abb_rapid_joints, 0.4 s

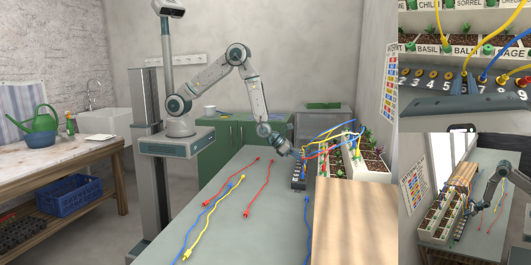R joints -4 49 -3 118 -13 -39 7, 655 43 54, 76 15 -63, 19 -98 0, 12. Torso joints 520. Base. Camera 718 -1151 472, -42 88 -23, 91 42 -6
MoveAbsJ [-3.7,49.5,-2.8,118.3,-13.4,-39.5,6.5], vmax, fine, tool0;
g_MoveTo 11.5;
Set_torso [520.2];
Set_base [0.0,0.0,0.0];

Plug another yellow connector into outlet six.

MoveAbsJ [-3.6,49.4,-2.8,118.4,-13.4,-39.4,6.5], vmax, fine, tool0;
g_MoveTo 23.5;
Set_base [-0.1,0.0,0.0];
